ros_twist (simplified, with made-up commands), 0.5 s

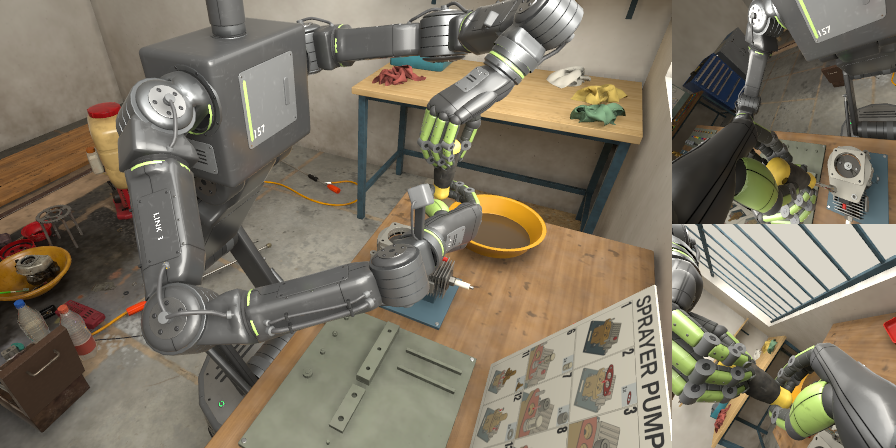R 462 -35 1095, -53 85 -6, 85 53 -6, 19, tips 15 29 124, 24 62 125, 6 64 126, -10 43 56, -22 42 51. L 458 -28 1158, -1 0 -100, 75 66 -1, 23, tips 15 -28 124, 21 -65 125, 4 -65 126, -12 -59 122, -28 -61 109. Base. Camera 604 -639 1476, -40 70 -60, 87 48 -2

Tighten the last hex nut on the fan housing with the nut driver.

right_twist: {linear: {x: 0.000, y: 0.000, z: 0.000}, angular: {x: 0.00, y: 0.00, z: 0.00}}
right_gripper: {position: 0.004}
right_thumb: {thumb_x: -0.002, thumb_y: -0.001, thumb_z: -0.001}
right_index: {index_x: 0.000, index_y: 0.000, index_z: 0.000}
right_middle: {middle_x: 0.001, middle_y: 0.001, middle_z: 0.002}
right_ring: {ring_x: 0.000, ring_y: 0.000, ring_z: 0.000}
right_little: {little_x: 0.000, little_y: 0.000, little_z: 0.000}
left_twist: {linear: {x: 0.000, y: 0.000, z: 0.000}, angular: {x: 0.00, y: 0.00, z: 0.00}}
left_gripper: {position: 0.051}
left_thumb: {thumb_x: -0.005, thumb_y: 0.079, thumb_z: 0.014}
left_index: {index_x: 0.001, index_y: -0.060, index_z: 0.008}
left_middle: {middle_x: -0.002, middle_y: -0.049, middle_z: 0.007}
left_ring: {ring_x: 0.000, ring_y: -0.041, ring_z: 0.000}
left_little: {little_x: 0.000, little_y: -0.037, little_z: 0.002}
cmd_vel: {linear: {x: 0.000, y: 0.000}, angular: {z: 0.000}}
